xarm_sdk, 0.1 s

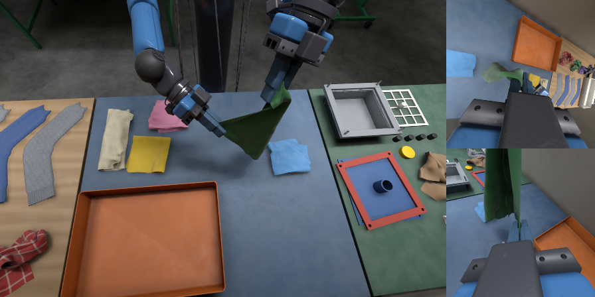R 488 30 236, 48 75 -45, 87 -36 34, 6. L 495 119 396, 51 -28 -81, 12 -91 39, 6. Base. Camera 738 10 704, -39 5 -92, 0 100 6
right.set_servo_cartesian([488.4, 29.6, 235.7, 143.2, -55.7, 99.4])
right.set_gripper_position(56)
left.set_servo_cartesian([495.2, 119.0, 395.6, 154.5, -25.8, 19.2])
left.set_gripper_position(56)
base.move(0.0, 0.0, 0.0)

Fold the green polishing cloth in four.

right.set_servo_cartesian([483.8, 20.7, 235.6, 142.0, -52.9, 102.3])
right.set_gripper_position(58)
left.set_servo_cartesian([496.6, 125.6, 400.4, 159.0, -30.1, 12.5])
left.set_gripper_position(42)
